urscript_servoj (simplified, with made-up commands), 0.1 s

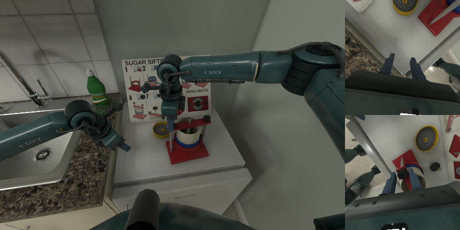R joints 95 22 -100 90 -86 82 -9, 477 -62 1042, 0 0 -100, 97 -23 0, 33. L joints 64 45 -76 109 -112 71 8, 462 121 974, 20 -28 -94, -81 -59 0, 42. Torso joints 494. Base. Head -8 43. Camera 111 -12 1427, 72 -11 -68, -15 -99 0
right: servoj([1.6592, 0.3881, -1.7485, 1.5769, -1.4923, 1.4257, -0.1599])
right: rq_move(177)
left: servoj([1.1090, 0.7850, -1.3246, 1.9040, -1.9483, 1.2435, 0.1369])
left: rq_move(157)
set_torso([0.494])
set_base([0.000, 0.000, 0.0000])
set_head([-0.1480, 0.7510])

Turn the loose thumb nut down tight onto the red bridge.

right: servoj([1.6602, 0.3876, -1.7498, 1.5766, -1.4914, 1.4252, -0.0377])
right: rq_move(205)
